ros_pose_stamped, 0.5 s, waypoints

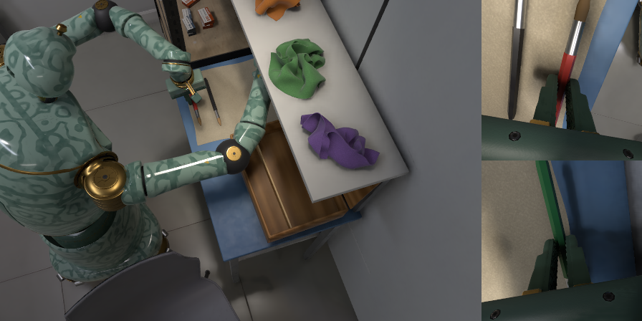R 739 -232 52, 28 13 -95, 88 -43 20, 12. L 514 -90 38, 10 -5 -99, -90 43 -11, 12. Base. Camera 156 -701 1144, 27 29 -92, 73 -68 0
right_pose: {position: {x: 0.7387, y: -0.2321, z: 0.0521}, orientation: {x: 0.830, y: 0.535, z: 0.153, w: 0.020}}
right_gripper: {position: 0.0117}
left_pose: {position: {x: 0.5143, y: -0.0899, z: 0.0381}, orientation: {x: -0.532, y: 0.845, z: -0.048, w: 0.031}}
left_gripper: {position: 0.0115}
base: {forward: 0.0000, left: 0.0000, turn_left: 0.000}

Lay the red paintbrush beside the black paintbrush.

right_pose: {position: {x: 0.7387, y: -0.2324, z: 0.0521}, orientation: {x: 0.830, y: 0.535, z: 0.153, w: 0.020}}
right_gripper: {position: 0.0065}
left_pose: {position: {x: 0.5386, y: -0.1117, z: 0.0282}, orientation: {x: -0.532, y: 0.845, z: -0.048, w: 0.031}}
left_gripper: {position: 0.0057}
